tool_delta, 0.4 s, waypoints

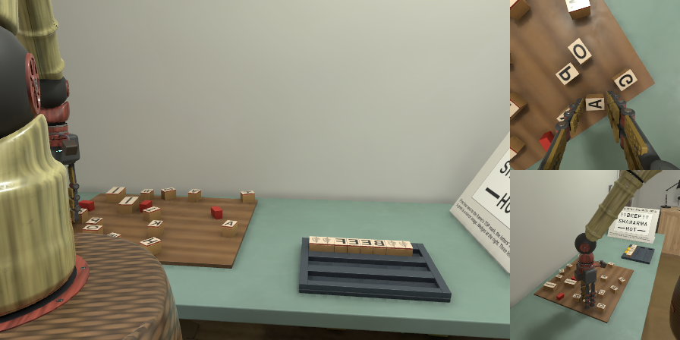R -428 344 945, 0 100 0, -66 0 -75, 44. Base. Camera 386, 0 25 97, 100 0 0

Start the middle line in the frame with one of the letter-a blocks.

R501501501500500500480 B500500500
